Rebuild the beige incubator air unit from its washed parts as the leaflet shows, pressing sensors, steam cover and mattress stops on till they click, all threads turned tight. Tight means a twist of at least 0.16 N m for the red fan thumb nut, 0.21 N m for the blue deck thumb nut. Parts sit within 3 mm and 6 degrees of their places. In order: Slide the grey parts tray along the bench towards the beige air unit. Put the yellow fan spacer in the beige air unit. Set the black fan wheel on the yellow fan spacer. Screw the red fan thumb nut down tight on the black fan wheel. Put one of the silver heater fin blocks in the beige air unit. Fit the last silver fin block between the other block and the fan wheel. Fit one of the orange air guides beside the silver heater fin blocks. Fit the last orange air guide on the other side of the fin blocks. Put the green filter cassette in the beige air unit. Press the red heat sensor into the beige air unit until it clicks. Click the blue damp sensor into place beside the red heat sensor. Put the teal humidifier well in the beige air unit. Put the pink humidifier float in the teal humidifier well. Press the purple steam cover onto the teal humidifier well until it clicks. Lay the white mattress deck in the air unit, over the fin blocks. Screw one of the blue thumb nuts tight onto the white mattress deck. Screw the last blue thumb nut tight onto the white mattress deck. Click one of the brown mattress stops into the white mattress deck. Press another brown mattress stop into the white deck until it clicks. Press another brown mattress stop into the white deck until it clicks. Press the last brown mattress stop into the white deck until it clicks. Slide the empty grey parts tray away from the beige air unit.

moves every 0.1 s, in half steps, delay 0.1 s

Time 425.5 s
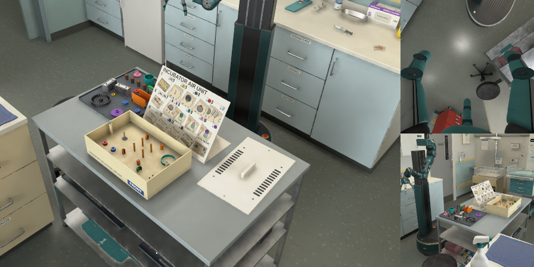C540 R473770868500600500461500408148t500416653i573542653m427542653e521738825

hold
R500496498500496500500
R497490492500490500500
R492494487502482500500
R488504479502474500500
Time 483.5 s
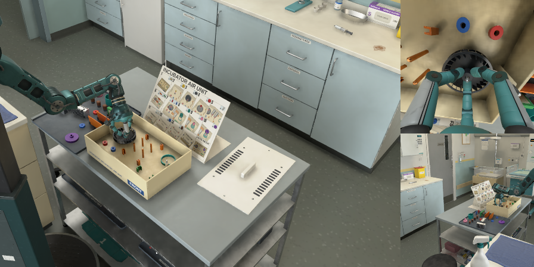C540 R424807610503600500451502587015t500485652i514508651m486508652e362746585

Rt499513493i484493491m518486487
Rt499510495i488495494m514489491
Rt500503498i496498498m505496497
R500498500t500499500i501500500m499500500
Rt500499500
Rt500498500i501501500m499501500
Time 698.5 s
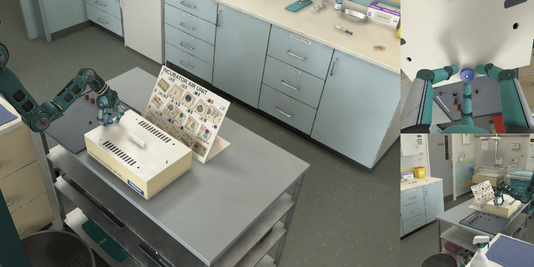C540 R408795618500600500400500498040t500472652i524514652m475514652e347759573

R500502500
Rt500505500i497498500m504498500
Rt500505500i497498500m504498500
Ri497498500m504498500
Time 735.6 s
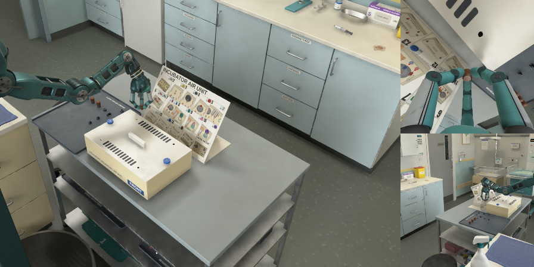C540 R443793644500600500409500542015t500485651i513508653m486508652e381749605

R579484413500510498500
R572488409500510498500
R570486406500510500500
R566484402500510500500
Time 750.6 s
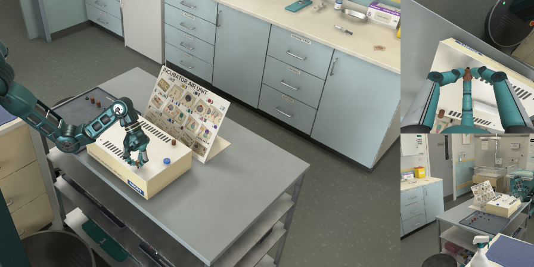C540 R447791549500600500429500570014t500486652i513508652m486508652e381771558

Rm511492494
Rm511492494
Rm511492494
Ri490493495m511492494
R498502500502500502500i490493495m511492494
R496506498506500501500i490493495m511492494
R498510498i490493494m511492494
R500512498i490493494m511492494
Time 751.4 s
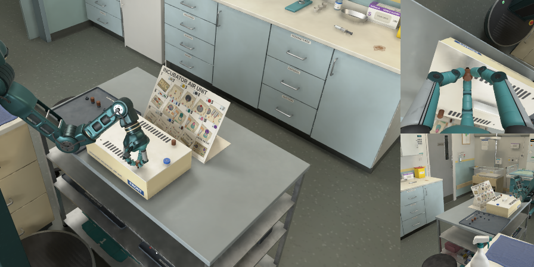C540 R447791549500600502429498570014t500486652i514508652m486508652e381771557

R500512500i490493494m511492494
R500512502i490493494m511492494
R500508502i490493494m511492494
Ri490493494m511492494
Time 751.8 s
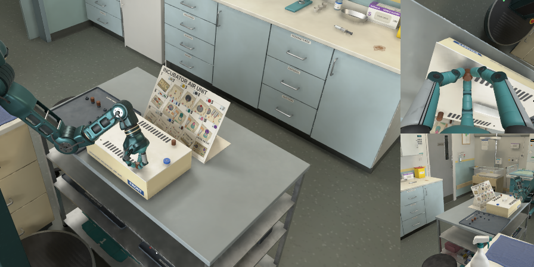C540 R447794549500600503429498570014t500486652i513508652m486508652e380772557

Rt500510495i490493494m511491493
Ri490493495m511492494
Rt500513493i487491492m514490491
Rt500522487i475484482m526483481
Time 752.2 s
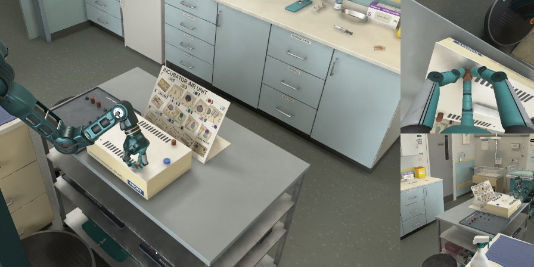C540 R447794549500600503429498570014t500486652i513508652m486508652e380772557

R500504500t500531478i464479468m537477467
R500510500t500531478i464478468m537477467
R498518500i465479468m536477467
R498524500t500534475i461477462m540476461
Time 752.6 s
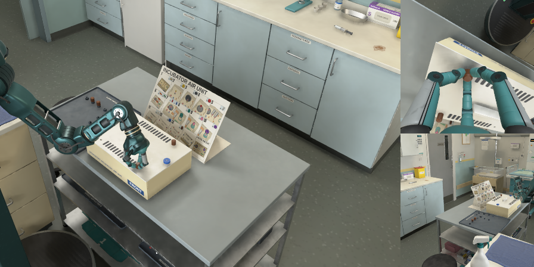C540 R447794549500600503429498570012t500487651i513507651m486508652e379772557

R498530500t500537471i458475456m543474454
R498530502t500540466i456474449m545473447
hold
hold
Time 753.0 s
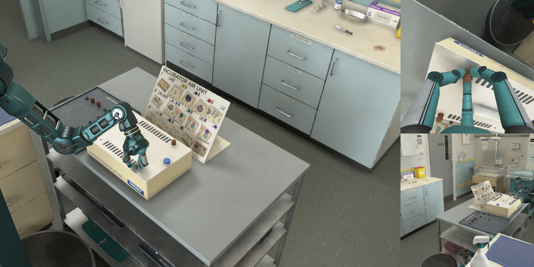C540 R447795549502600503429499570011t500488651i512507650m487508651e379773557

R498518502m545474448
R498510502
R498500502
R498494502
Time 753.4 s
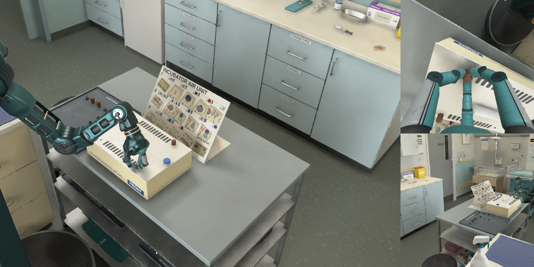C540 R447795549500600503429498570012t500487651i512507650m487508651e379772557

R498492502
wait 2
Rt500523486i472484479m529483479
R498492502t500501500i499500500m501500500
Rt500499500i501500500m499500500
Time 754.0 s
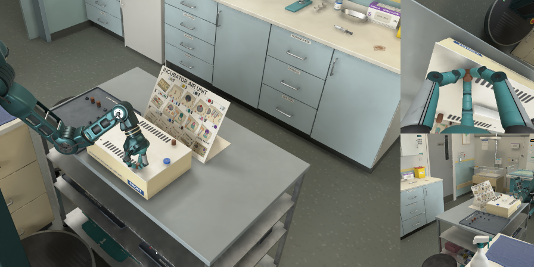C540 R447794549500600503429498570012t500487651i513507651m486508652e379772557

Rt500499499
Rt500499499i501500499m499500499
R500492500t500499499i501501499m499501499
R500480500t500492500i508504500m493504500
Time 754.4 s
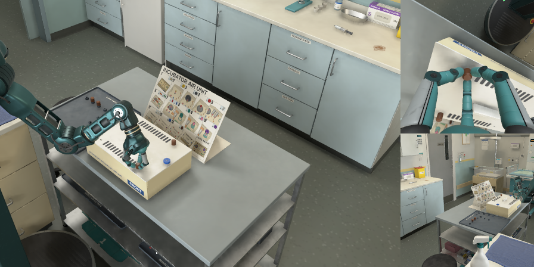C540 R447793549500600503429498570019t500483652i515509651m484509652e380772557

R500462500t500490500i508505501
R500442500t500492501
R501430506i503502501
R502436536500494500500
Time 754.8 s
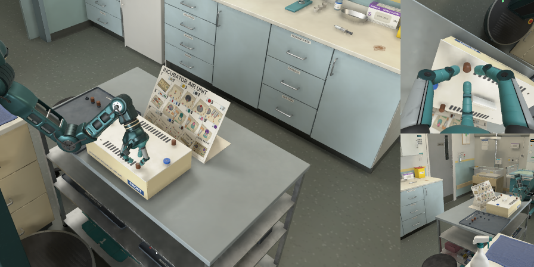C540 R447785549500600503429498570035t500474652i522513652m478513652e383770557

R502452572500488500500
R503482600500482500500
R504506612498480500500
R501520617498478500500
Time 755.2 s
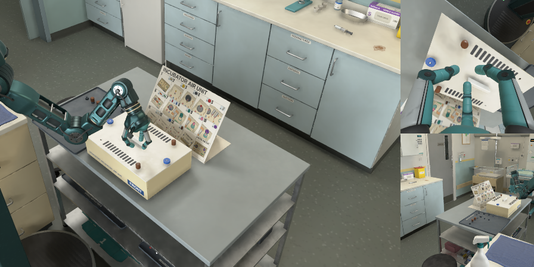C540 R448778567500600502421498562036t500473652i523513652m478513652e387765567

R499520617500478500500
R493520617502478500500
R489518616502480500500
R481518615500480500500
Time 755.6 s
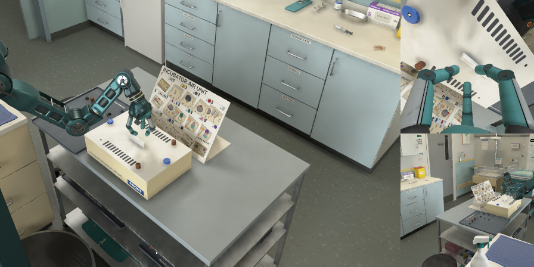C540 R447781588499600502414498550036t500473652i523513652m478513652e385764575

R475520616500480500500
R468520614500480498500
R466518610502480498500
R460516609502480500500
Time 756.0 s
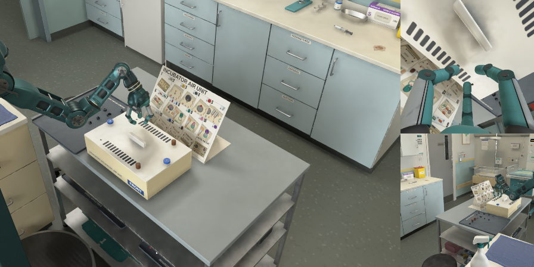C540 R441786615500600501407499536036t500473652i523513652m478513652e379764589

R456518608500480500500
R449518604500480500500
R445518601500480500500
R439518599500480500500
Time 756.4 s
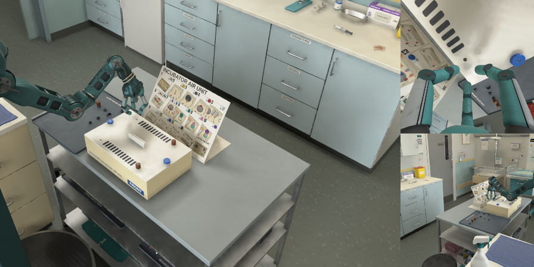C540 R432789634499600501403499524036t500473652i523513652m478513652e375762596

R434518598500480500500
R430518594502482500500
R426516591502482500500
R421516587502480500500
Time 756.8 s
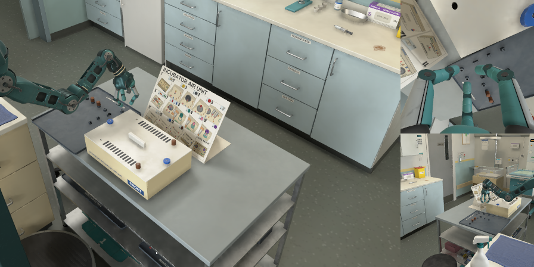C540 R419793654499600501401499511036t500473652i523513652m478513652e367761605

R419516582500480500500
R414518578500480500500
R412518576500482500500
R407516573500482500500
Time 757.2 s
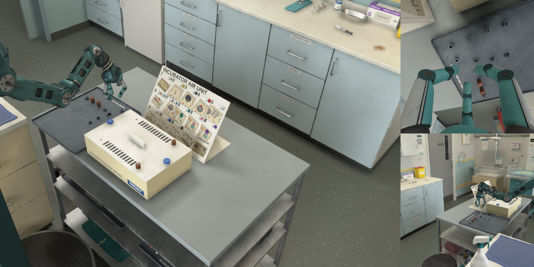C540 R402796670500600500400500497036t500473652i523513652m478513652e359759612

R405516569500482500500
R405518565502482500500
R406522563502482500500
R419538553500484500500
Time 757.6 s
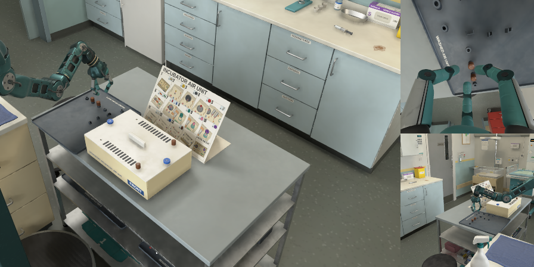C540 R383800684500600500401500484036t500473652i523513652m478513652e349756619

R436554543500488500500
R462562524
R483550512
R498528502
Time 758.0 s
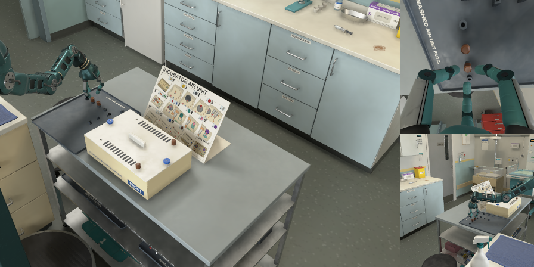C540 R371812692500600500403500477036t500474652i523513652m478513652e342752623

R500510500
R502500500500498500500
hold
hold
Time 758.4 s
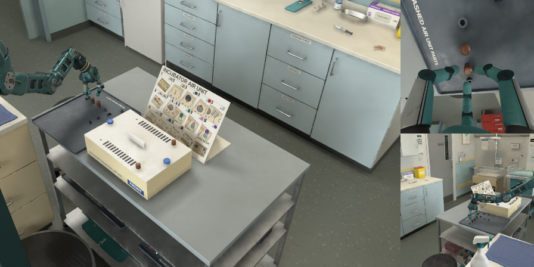C540 R371813692500600500403500476036t500474652i523513652m478513652e342752623

hold
hold
R498518498t500505500i496498500m503498500
R498532496
R498532496t500505500m503498500
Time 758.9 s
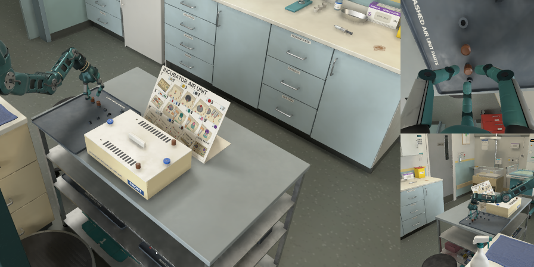C540 R371814692500600500403500476035t500474652i522513652m478513652e342752623

R500518500t500505500i496498500m504498500
Rt500505500i496498500
Rt500505500i496498500m503498500
Rt500505500i496498500m504498500
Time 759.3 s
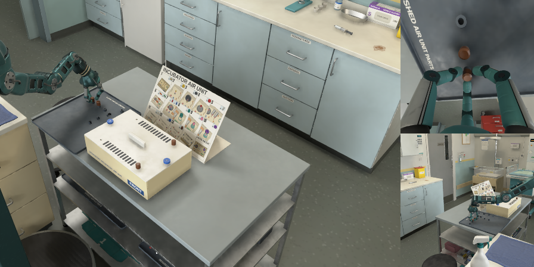C540 R371818692500600500403500476023t500481652i518510652m482510652e342752624

Rt500505500i496498500
Rt500505500i496498500m504498500
Rt500503498i497498498m503498498
Rt500507496i491495495m509495495
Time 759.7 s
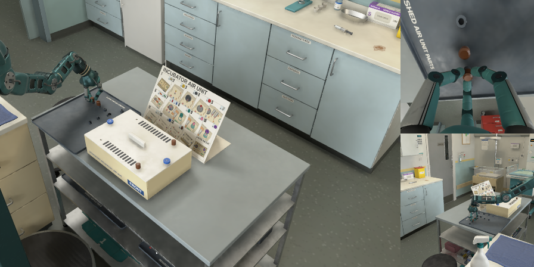C540 R371818692500600500403500476017t500485653i515509653m484509653e342752624

R498498500t500512493i485491491m515491491
R500482500i484491491m516491491
R502464498502502500500t500512494
R519450488502506500500
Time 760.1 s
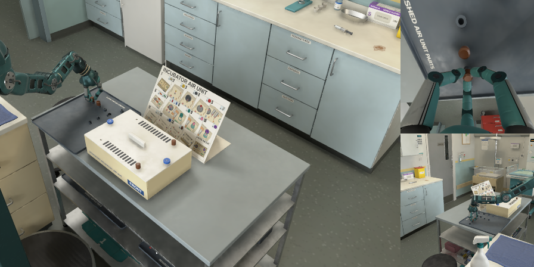C540 R371817692500600500403500476014t500486652i514508652m485508652e342752623

R542446475500510500500
R570450462500516500500
R587462450498520502500
R594466441498522500500
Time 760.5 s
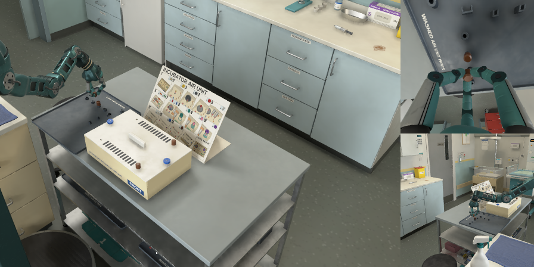C540 R378807688500600501401500483014t500486652i514508652m485508652e346755620

R594466439500522500500
R589466434500522500500
R585466432500522500500
R583464428498522500500
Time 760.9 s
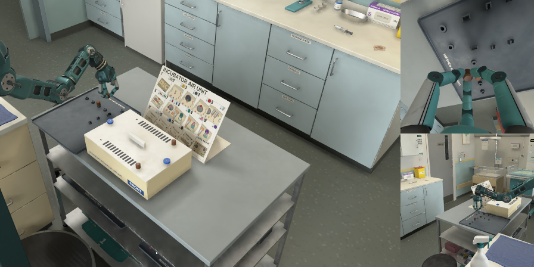C540 R397800675500600501400500499014t500486652i514508652m485508652e355757615

R580464425498522500500
R578464421498524500500
R574464419500524498500
R571464416500524498500
